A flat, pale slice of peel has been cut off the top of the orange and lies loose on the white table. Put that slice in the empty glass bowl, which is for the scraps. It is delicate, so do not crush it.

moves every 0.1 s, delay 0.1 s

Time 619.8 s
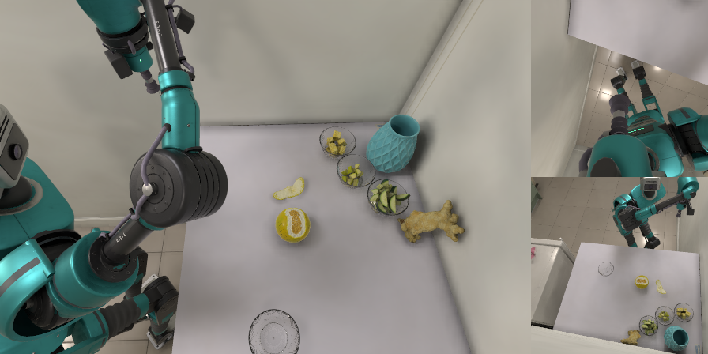C559 R450595352504600503556500417040e474581294

hold
R506506499501503499500
R514516497504507498500
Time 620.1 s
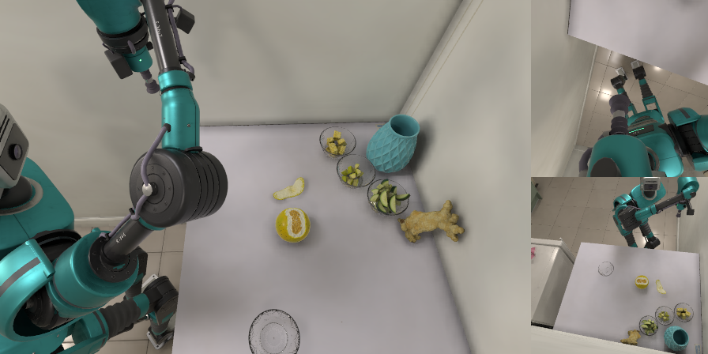C559 R451596352505600503555500417040e475582293

R523526495506511496500
R530533494507514496500
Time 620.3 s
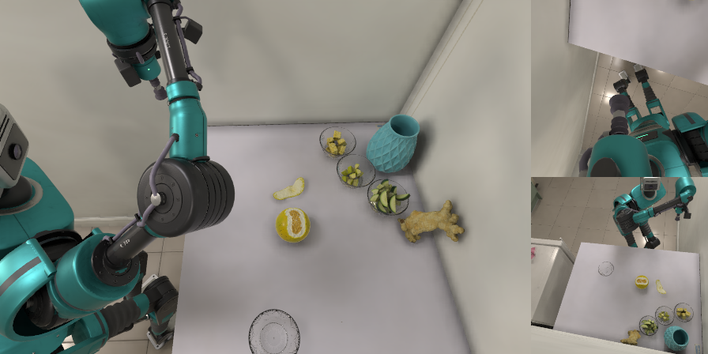C559 R456601351508599507548502412040e478584289

R534537494508515496500
R536539493508516496500
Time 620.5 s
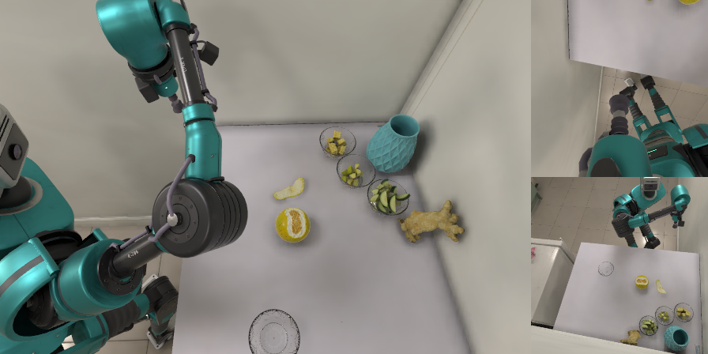C559 R463609349512599512538507408040e483589283

R536539493507517496500
R536539493507517497500
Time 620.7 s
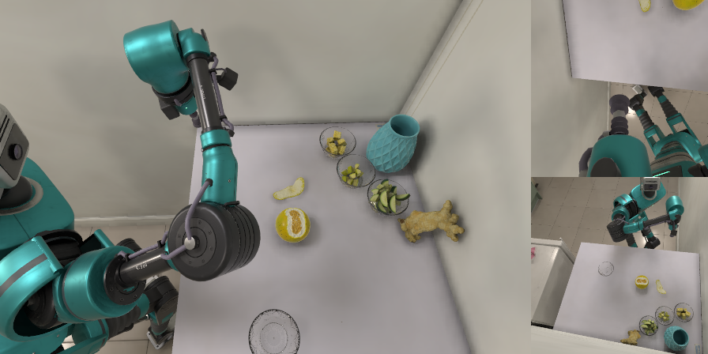C559 R471618348517597515526511404040e487594278

R536540493506516498500
R536540492506516498500e508519478
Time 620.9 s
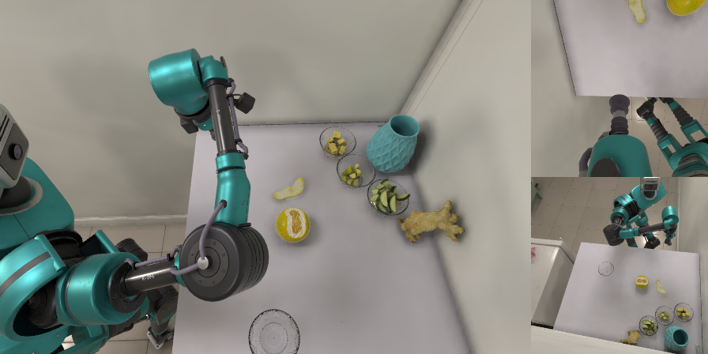C559 R479627346520596518514515402040e489599273

R536540492506517498500
R536539493506517498500
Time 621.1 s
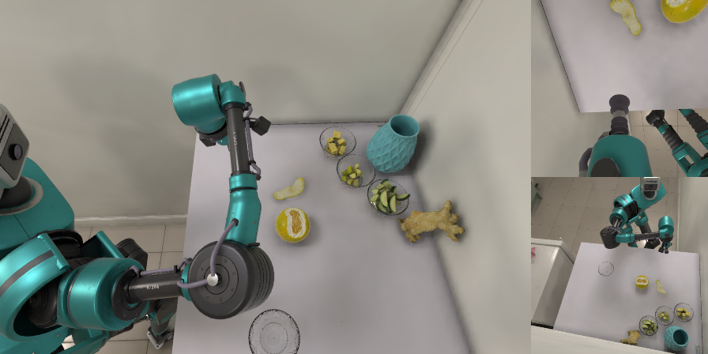C559 R487636345524595519501520402040e491603268

R536540493507516499500
R536540493507516499500
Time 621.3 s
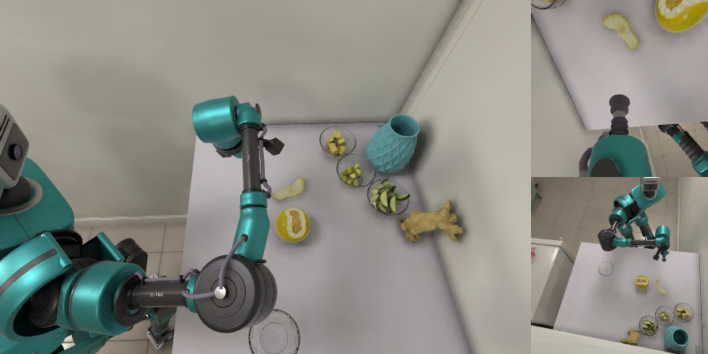C559 R495645343527594521489525404040e492608265

R535539492508516499500
R534538493508515499500
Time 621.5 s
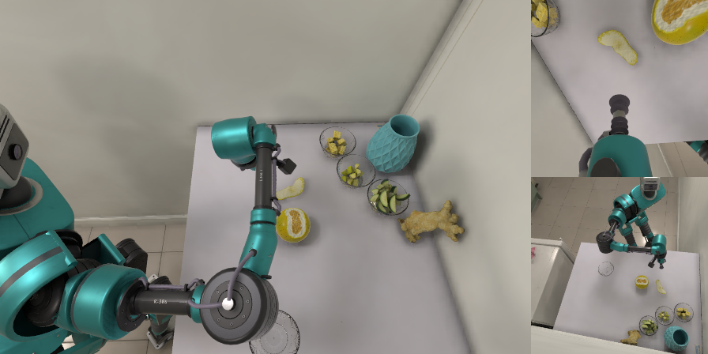C559 R503654342530593523477530407040e493613261

R530533494507513499500e501513492
R523525495506510499500e500507493
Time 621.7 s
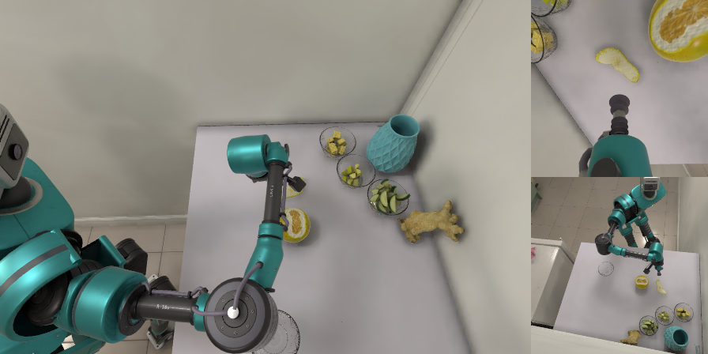C559 R510661340533591524468535412040e493616259

R514515497504506499500e500505496
hold
